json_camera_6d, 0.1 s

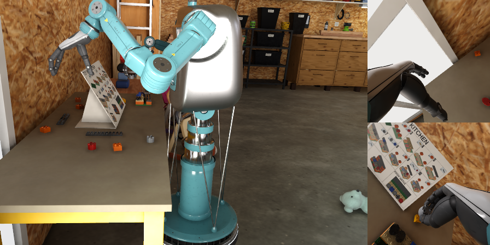R -310 -281 1871, -6 95 31, -96 3 -27, 24, tips 15 28 124, 21 67 125, 4 67 125. L -374 -171 1060, -5 95 31, 98 -1 18, 96, tips 15 12 123, 21 -106 124, 4 -106 125. Base. Camera 1223, 5 -95 -31
{"right": {"position": [-0.310, -0.281, 1.871], "rotation": [0.263, 0.310, -0.914, -0.963, 0.027, -0.268], "gripper": 0.024, "thumb": [0.015, 0.028, 0.124], "index": [0.021, 0.067, 0.125], "middle": [0.004, 0.067, 0.125]}, "left": {"position": [-0.374, -0.171, 1.060], "rotation": [-0.172, -0.310, 0.935, 0.984, -0.005, 0.179], "gripper": 0.096, "thumb": [0.015, 0.012, 0.123], "index": [0.021, -0.106, 0.124], "middle": [0.004, -0.106, 0.125]}, "base": [0.000, 0.000, 0.000]}

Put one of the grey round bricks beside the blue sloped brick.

{"right": {"position": [-0.300, -0.277, 1.926], "rotation": [0.208, 0.318, -0.925, -0.977, 0.017, -0.214], "gripper": 0.009, "thumb": [0.017, 0.049, 0.117], "index": [0.020, 0.053, 0.121], "middle": [0.004, 0.059, 0.122]}, "left": {"position": [-0.374, -0.172, 1.060], "rotation": [-0.172, -0.308, 0.936, 0.984, -0.005, 0.179], "gripper": 0.096, "thumb": [0.015, 0.012, 0.123], "index": [0.021, -0.106, 0.124], "middle": [0.004, -0.106, 0.125]}, "base": [0.000, 0.000, 0.000]}
